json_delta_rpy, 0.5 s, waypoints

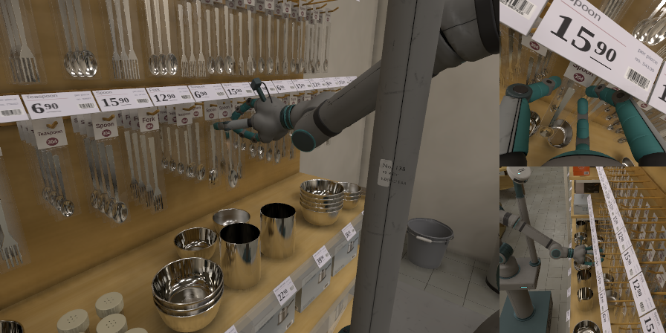R 172 680 409, 0 98 -17, 100 0 -1, 40, tips 0 -56 182, 15 8 178, -14 8 179. Camera -432 88 552, 71 63 -31, 66 -75 -1

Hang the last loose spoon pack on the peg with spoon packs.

{"arm": {"position": {"x": 0.1, "y": 9.6, "z": -6.1}, "rotation": {"roll": -1.8, "pitch": 0.1, "yaw": 0.0}, "grip": 0.14, "thumb": {"thumb_x": 0.0, "thumb_y": 13.1, "thumb_z": -2.2}, "index": {"index_x": -1.2, "index_y": -8.4, "index_z": -2.5}, "middle": {"middle_x": 1.5, "middle_y": -8.5, "middle_z": -2.6}}}
